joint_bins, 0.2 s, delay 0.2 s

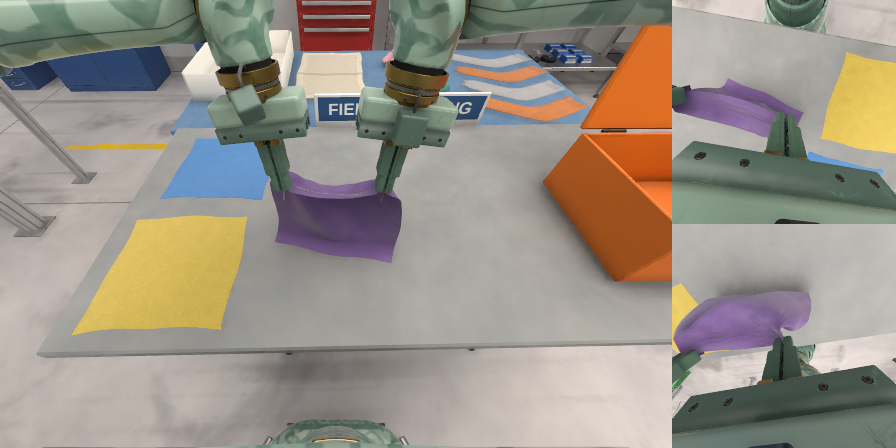R joints 127 24 -111 97 -81 92 36, 454 -72 197, -17 13 -98, -2 -99 -12, 2. L joints 117 28 -98 97 -96 104 33, 457 81 198, -17 -12 -98, 2 99 -12, 2. Torso joints 288. Base. Head 0 52. Camera 162 0 467, 62 0 -78, 0 -100 0

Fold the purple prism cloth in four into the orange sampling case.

121 124 125 117 123 122 125 0 122 124 125 115 125 122 122 12 128 128 128 128 128 128
